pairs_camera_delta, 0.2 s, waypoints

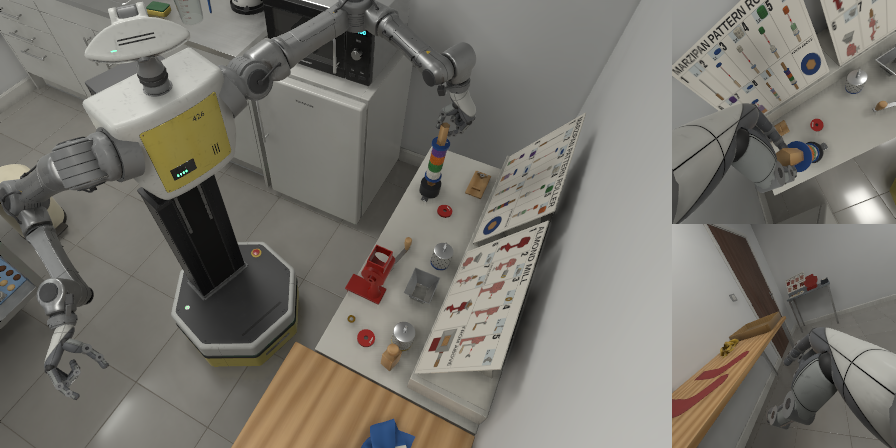R -608 380 1109, 74 67 12, -51 66 -55, 48, tips 11 7 134, 16 95 136, 7 47 80, -11 44 71. L 338 -292 1392, -37 39 85, -84 -53 -12, 13, tips 15 -30 133, 16 -70 135, 7 -48 68, -11 -45 61. Base. Camera 2064, -1 -58 -81

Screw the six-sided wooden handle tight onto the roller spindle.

R: position x=+0 y=+0 z=+0 rotation rx=+0.0 ry=+0.1 rz=+0.0 thumb thumb_x=+0 thumb_y=+0 thumb_z=+0 index index_x=+0 index_y=+0 index_z=+0 middle middle_x=+0 middle_y=+0 middle_z=+0 ring ring_x=+0 ring_y=+0 ring_z=+0 | L: position x=-2 y=+1 z=+0 rotation rx=+0.0 ry=+14.6 rz=+22.5 grip=-13 thumb thumb_x=+3 thumb_y=-32 thumb_z=-12 index index_x=+6 index_y=+32 index_z=-14 middle middle_x=+0 middle_y=+0 middle_z=+0 ring ring_x=+0 ring_y=-1 ring_z=+0 | base forward=+0 left=+0 turn_left=+0.0
